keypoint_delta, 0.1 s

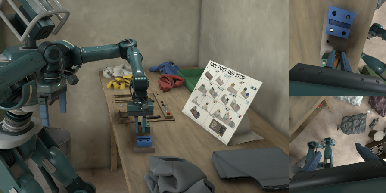R -290 460 1147, 0 100 0, -25 0 -97, 110. L -17 670 1510, 0 100 0, -100 0 -3, 18. Base. Camera 1519, 0 32 95, 100 0 0

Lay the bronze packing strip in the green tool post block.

R500500500 L500499489501500500501500500 B500500500
